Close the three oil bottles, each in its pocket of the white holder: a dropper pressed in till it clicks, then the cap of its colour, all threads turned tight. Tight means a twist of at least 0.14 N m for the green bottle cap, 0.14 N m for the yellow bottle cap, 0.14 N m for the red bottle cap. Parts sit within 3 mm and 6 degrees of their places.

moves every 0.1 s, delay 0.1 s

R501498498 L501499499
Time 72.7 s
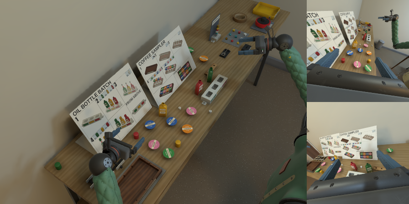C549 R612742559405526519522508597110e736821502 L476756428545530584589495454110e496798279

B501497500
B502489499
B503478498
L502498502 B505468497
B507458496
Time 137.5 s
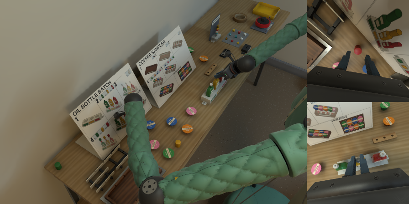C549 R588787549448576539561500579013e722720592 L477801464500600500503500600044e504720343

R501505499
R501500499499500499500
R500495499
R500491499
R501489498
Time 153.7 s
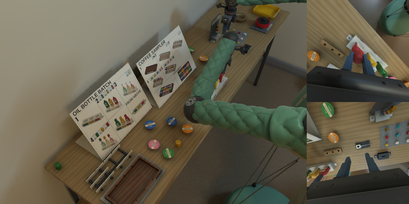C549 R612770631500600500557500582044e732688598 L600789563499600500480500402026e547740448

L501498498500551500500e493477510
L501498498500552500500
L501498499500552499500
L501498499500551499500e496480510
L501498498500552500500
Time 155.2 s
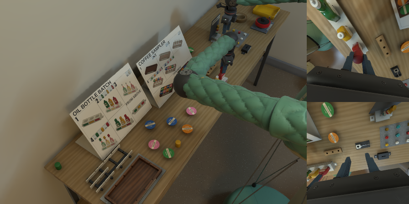C549 R612770631500600500557500582044e732688598 L600789563500600500496500600026e535709456

L501498499500552500500e505490509
L501498499500552500500
L501498499499551500500
L500499498500550500500e506493509
L500499498500552500500
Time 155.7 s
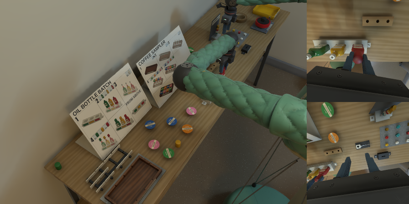C549 R612770631500600500557500582044e732688598 L600789563499600500580500560026e535702458

L500498498500549499500
L500498498500542500500
L501498498500531500510e506497507
L501498499500517500500
hold
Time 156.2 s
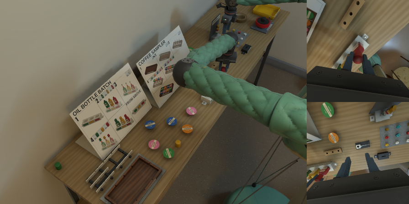C549 R612770631500600500557500582044e732688598 L600789563500600500598500482026e535697460

hold
L500499498500500500500
hold
hold
L500498499
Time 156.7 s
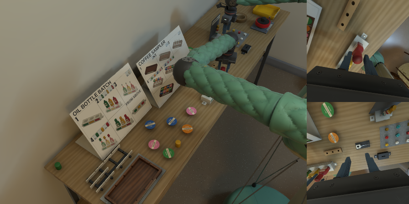C549 R612770631500600500557500582044e732688598 L600790563500600500597500477036e535697460

hold
L501498499500496500500
L501498498500477500500
L500498498500456500500
L500499498500446500500e505513500
L500499498500445500500
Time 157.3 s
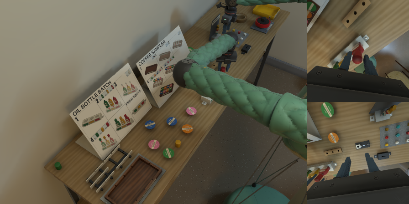C549 R612770631500600500557500582044e732688598 L600789563500600500599500510036e535699459

L501498499500445501500
L501499499500445501500e507514502
L501499499500445500500
L501498499501445500500
L501498498500445500500e507516500
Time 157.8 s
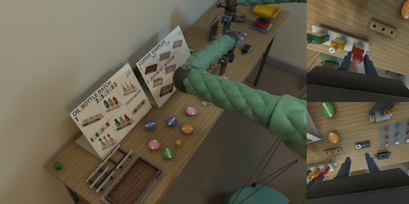C549 R612770631500600500557500582044e732688598 L600790563500600500550500587036e535705457

L500499498500446500500
L500498498500445500500
L500499498500445500500e509518501
L500499499500446500500
L500499499500446501500
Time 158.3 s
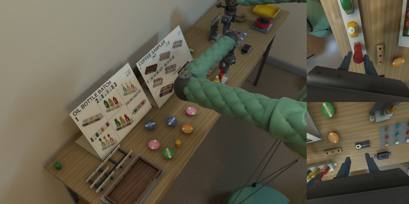C549 R612770631500600500557500582044e732688598 L600789563500600500442500581036e536714455

L501499498500446500500e510519500
L501498498500444500500
L500498499500445500500
L501499499500445500500e513521500
L501499498500445501500
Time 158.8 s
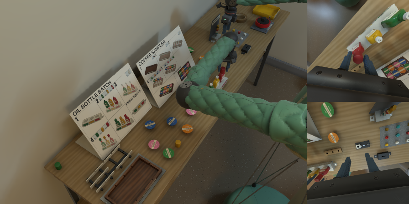C549 R612770631500600500557500582044e732688598 L600789563500600500400500491036e539724452

L501498498500445501500
L501498498500445500500e515522499
L500499499501446500500
L500499499501444500500
L501499498500446500500e519523500
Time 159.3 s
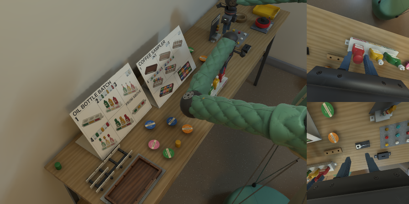C549 R612770631500600500557500582044e732688598 L600789563500600500456500410036e544736449

L501498499500456501500
L500498499500468501500
L500499498500484500500
hold
hold
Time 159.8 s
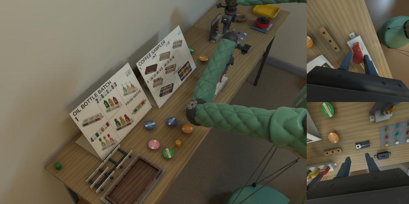C549 R612770631500600500557500582044e732688598 L600789563500600500525500403036e550745446

L500498499500500500464
hold
hold
hold
hold
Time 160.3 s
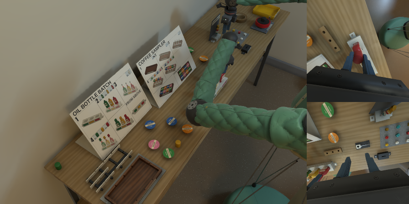C549 R612770631500600500557500582044e732688598 L600789563500600500526499403026e550745446

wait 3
L501498498501522500500e496487508
L501499498501545500500
L500499499500552500500
L500499499500552500500e491475512
L501499499500552500500
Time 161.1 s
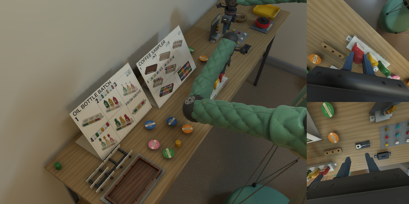C549 R612770631500600500557500582044e732688598 L600789563500600500483500402026e546739448

L501499499500552500500
L501499499500553500500e495478511
L501499498500552500500
L501498498500553500500
L501498498500553500500e499481510
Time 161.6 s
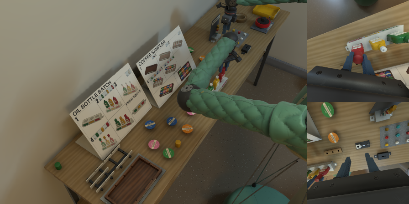C549 R612770631500600500557500582044e732688598 L600790563500600500408500460026e540726451

L501499499500553500500
L500499499500552499500
L500498498500552500500e501484510
L501498498500553500500
L501499498500552500500
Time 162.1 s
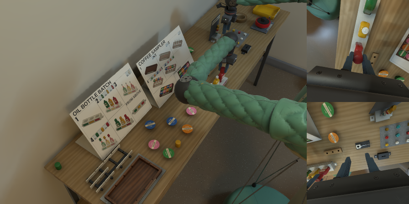C549 R612770631500600500557500582044e732687598 L600790563500600500423499564026e537716454

L501498498499552500500e503487509
L501498498499553500500
L501499499499552499500
L500498498500554499500e504489509
L501498498500553500500
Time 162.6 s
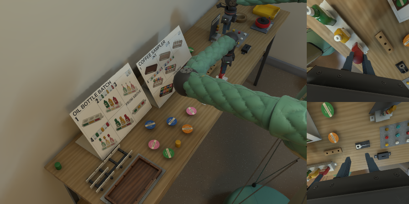C549 R612770631500600500557500582044e732687598 L600790563500600500511500599026e535708457

L501498498500553500500
L501498499500552500500e506493509
L501499498500553499500
L501498498500552500500
L501498498500543500500e506494508
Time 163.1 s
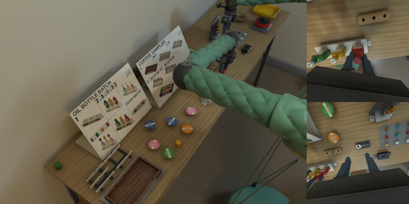C549 R612770631500600500557500582044e732688598 L600790563500600500589500545026e535701459

L500498499500532500500
L500498499500518500500
hold
hold
hold
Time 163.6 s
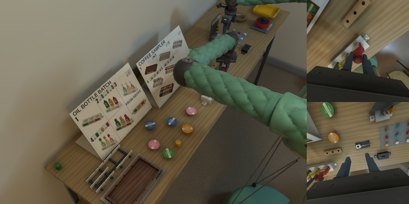C549 R612770631500600500557500582044e732688598 L600790563499600500600501499026e535698460

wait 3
L501498498500496500500
L501498498500491500518
L500498499500493500500
hold
hold
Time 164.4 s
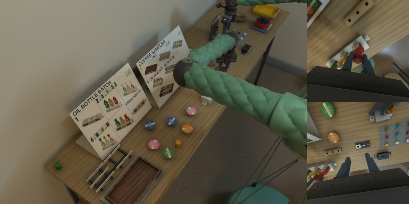C549 R612770631500600500557500582044e732688598 L600790563500600500600501507026e535698460

R500498497 L501497498
R496500490 L501486498
R491502480500499500500 L499473497501499500500
R486504467 L491466491504495500500e487484491
R482505457500498500500 L481467483506492500500e478483481
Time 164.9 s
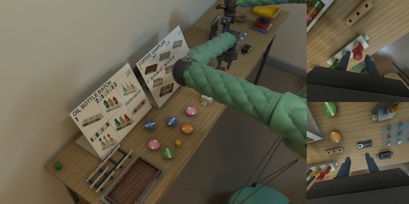C549 R610771627500600500556500583044e731689598 L600784563499600500600501508044e533696459

R478506450 L470476472506491501500e471488470
R477506449500498500500 L462489465506492501500e469495463
R477507449500498500500 L459499462505493501500e470499460
R478507451500498500500 L460503463505493501500
R479508450500498500500e473522502 L458505462505492501500
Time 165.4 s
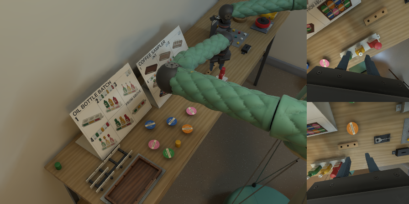C549 R598774602500600500554500584044e723697599 L583775548497599511597500522044e516688440

R479508450500498500500 L456505460505492501500
R478507450500498500500 L455506458505492502500
R478507450500498500500 L455506458505492502500
R478506450500498500500 L455506458505492502500
R478507451500498500500 L455506459505492503500e485501450
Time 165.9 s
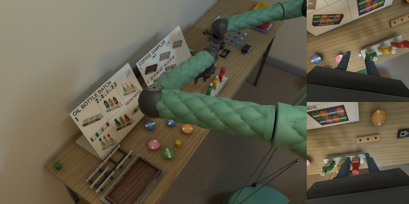C549 R588779578500600500551500586044e709708599 L562778529493598519594500535044e502689410

R478508450500497500500 L454505459505492503500e487499449
R478508450 L454505459505492503500
R479507450500498500500 L455506458505492503500
R479507450500498500500 L455505458505492503500
R478507449500498500500 L453505457505491503500
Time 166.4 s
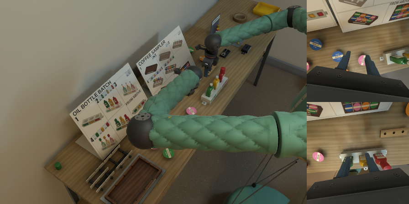C549 R574784549500600500547500588044e691722596 L534782504484595528586500550044e495689380

R478507449500498500500 L454506458505492503500
R478507450500498500500 L454506458505492504500
R478507451500498501500 L454505458504492504500
R478508451500497500500 L454505458504492504500
R478507451 L455505458505492504500e507500457
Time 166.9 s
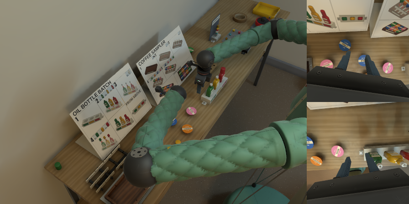C549 R562789522500600500543500590044e670736587 L508786481473591533577500563044e495690349

R479507451500498500500 L455505458504492504500
R478507450500498501500 L454505458504491504500
R478507450500498501500 L454505458504491505500
R479508450500498500500 L454505457504492505500
R479508452499498500500 L455505458504492505500
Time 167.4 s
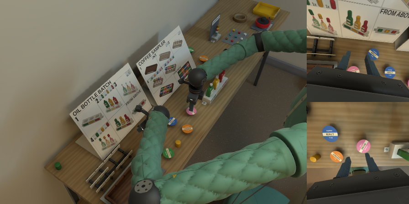C549 R551793497500600500540500592044e647747574 L485789461462586535567500574044e501690324

R479507452499498501500 L455505459504492505500
R479507453500498501500 L456504460503492505500
R480507453500498500500 L455503460503492505500e509501481
R480507454500498500500 L454505459503491505500e508501484
R482506458500498501500 L454505460503491506500e507505488
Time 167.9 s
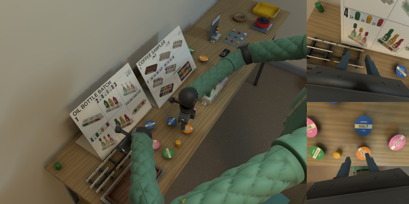C549 R537799468500600500536500593044e626754556 L457793435449579533554500584044e508691307

R488504469500498501500 L452504464503492506500e505508493
R493501481 L449503470503492506500e501508501
R496500489 L444504477502491506500
R497500493 L442505486502491506500
R499500496 L441504496502491507500
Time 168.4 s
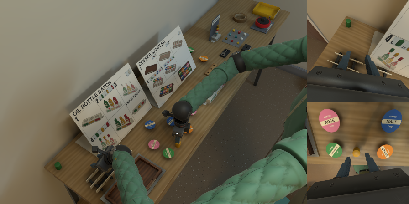C549 R531801453500600501534499594044e616757545 L432796418438572529542500591044e511693302

L441504503502491507500
L442503508502491506500
L446502510502492506500
L459501510501494505500
L473500507501496503500
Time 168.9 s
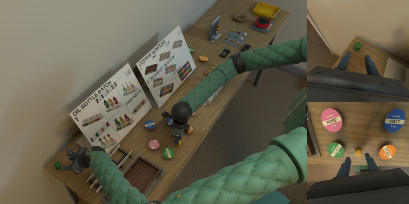C549 R530802451500600500534500594044e615757544 L399800417426564520526500596044e505702319

L487498504500498502500
hold
hold
hold
hold
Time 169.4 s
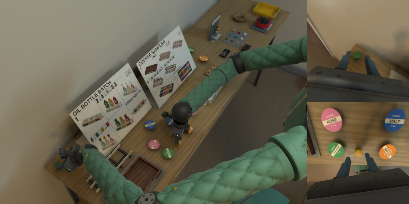C549 R530801451500600500534500594044e615757544 L388801419423561517522500598044e504704325

hold
R501499502 L502498502e496502513
R501498503 L502498503
L502497503
hold
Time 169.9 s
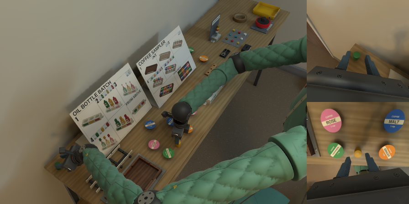C549 R530802452500600500534500594044e616757544 L388801420423561517522500598044e503703326

hold
hold
hold
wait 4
R502510500
R502522500
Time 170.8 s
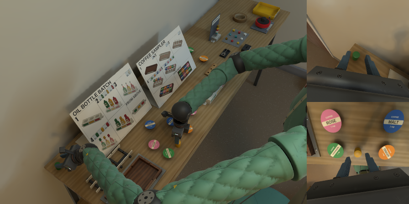C549 R530802452500600500534500594044e615757544 L388801420423561517522500598044e503703326

R501525500499499500500
R501523501
R501515501
R501507501
hold
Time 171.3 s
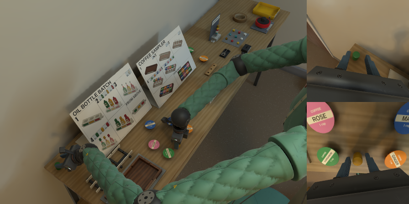C549 R530814452500600500533500594044e618760543 L388801420423561517522500598044e503703326

hold
R502499500500500500460
R501499500500500500460
R501498500500500500460
R501498500500500500470
R502497500
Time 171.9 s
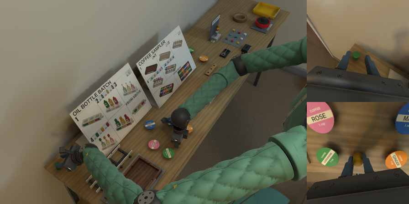C549 R530814452500600500533500594026e618760543 L388801420423561517522500598044e503703326

R502488501
R504478504500499500500e497495502
R511471516500498500500e504492513
R520469528500497500500
R527472538500497500500
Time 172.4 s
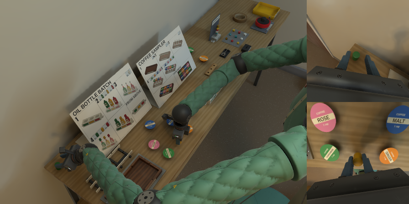C549 R532806455500600500532500595026e619758546 L388801420423561517522500598044e503703326

R530478542500497500500
R531481545500497500500
R530483544500497499500
R531483544500497499500
R530484543500497500500e536484530
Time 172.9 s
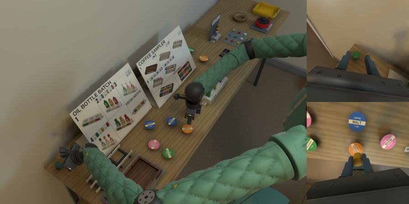C549 R547794477500600500526500597026e636750567 L389801420423561517522500598044e503703326

R530484544500497500500e537483527
R531484545500497499500
R531483545500497499500
R531483545500497500500
R530484543500497500500
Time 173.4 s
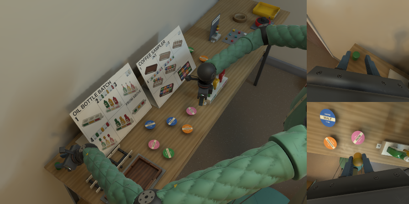C549 R563786502500600500520500598026e659738584 L388801420423561517522500598044e503703326

R531483545501497500500
R531484544500498500500
R531484545500498500500
R531485544500497499500
R530487544500497500500
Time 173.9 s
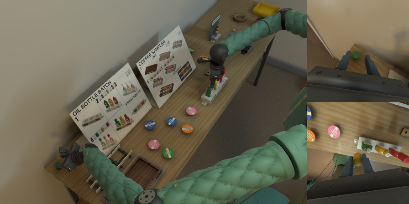C549 R577778523500600500516500599026e685722596 L388801420423561517522500598044e503704326

R530495544500497500500
R529504541500496500500
R520513528
R510517513501498500500
R503512504
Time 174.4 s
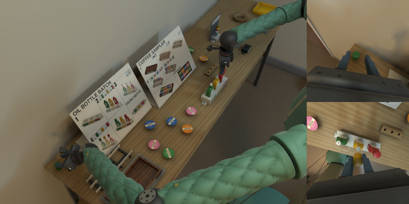C549 R593777547500600500509500600026e708708599 L389800420423561517522500598044e503704326

R500503501500499500500
R501499499
hold
hold
hold
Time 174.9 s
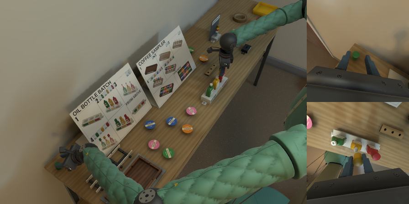C549 R594781549500600500507500600026e709708599 L388801420423561517522500598044e503704326

R501499499
R501499498
hold
hold
hold
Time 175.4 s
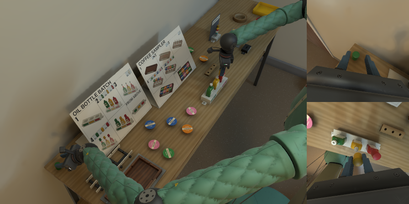C549 R594781548500600500507500600026e709709599 L389801420423561517522500598044e503704326

hold
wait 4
R493500499500497500500
R487502500500493500500
R489505500500492500500
R494508499500493500500
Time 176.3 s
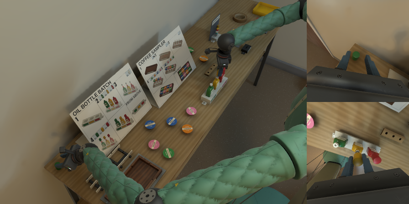C549 R591781548500600500503500600026e706710599 L389800420423561517522500598044e503704326

R499510499500494501500
R501511500500495501500
R502510500501497500500
R501507500
R500503499
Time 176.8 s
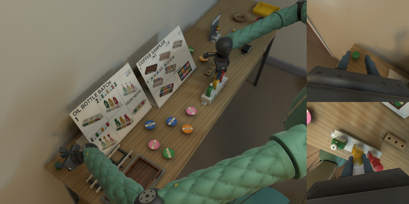C549 R590787548500600500492500600026e704712598 L389800420423561517522500598044e503704326

R500501499500503500500
R501500499500521500500
R501500499500541501500
R501500499500550501500
R501500500500551500500
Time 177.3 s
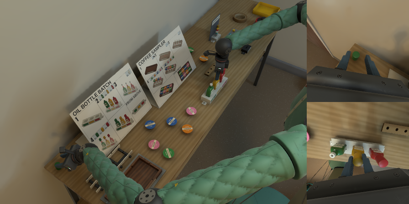C549 R589788548500600500533500594026e705715598 L389801420423561517522500598044e503704326

R501500500500551500500
R501500500500552500500
R501500499500552501500
R501500499500552500500
R501500499500551500500
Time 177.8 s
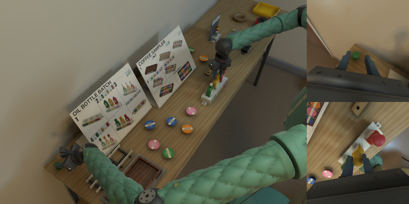C549 R589788548500600500597500526026e706720595 L389801420423561517522500598044e503704326

R501500499500551500500
R501500499500552500500
R501500500500552500500
R501500500500551500500e497512495
R501500499500550500500
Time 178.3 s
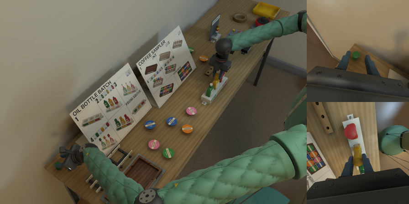C549 R589789548500600500576500435026e708726593 L389801420423561517522500598044e503704326

R501500499500552500500
R501500499500551500500
R501500500500552500500
R501500500500552500500
R501500499500552500500
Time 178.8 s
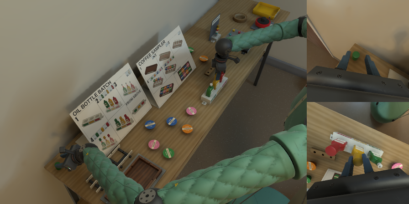C549 R589789548500600500489500401026e709732589 L389801420423561517522500598044e503704326

R501500499500551500500
R501500499500552501500
R501500500500552501500
R501500500500551500500
R501500500500552500500
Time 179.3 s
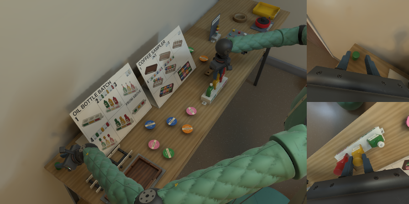C549 R590789548500600500412500453026e711741583 L389801420423561517522500598044e503704326

R501500499500552500500
R501500499500552500500
R501500500500551500500e495526480
R501500500500549500500
R501500499500540500500
